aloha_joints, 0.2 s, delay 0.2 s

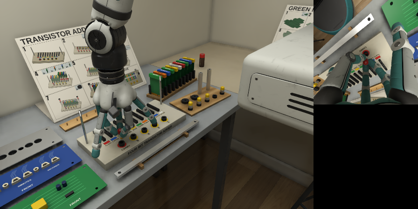R joints -29 43 113 0 23 28, 469 227 73, 0 0 -100, 100 2 0, 9, tips 0 -12 146, 93 -30 144, 7 10 147, -7 11 146, -93 -30 144. Torso joints 783. Base. Camera 29 490 441, 64 -58 -50, -69 -72 -4
[-0.503, 0.752, 1.980, 0.007, 0.409, 0.481, 0.06, 0.000, -0.012, 0.146, 0.093, -0.030, 0.144, 0.007, 0.010, 0.147, -0.007, 0.011, 0.146, -0.093, -0.030, 0.144, 0.783, 0.000, 0.000, 0.000]

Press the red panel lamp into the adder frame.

[-0.505, 0.771, 1.973, 0.007, 0.397, 0.483, 0.00, 0.000, 0.007, 0.134, 0.093, -0.030, 0.144, -0.004, -0.006, 0.135, 0.003, -0.004, 0.134, -0.093, -0.030, 0.144, 0.783, 0.000, 0.000, 0.000]
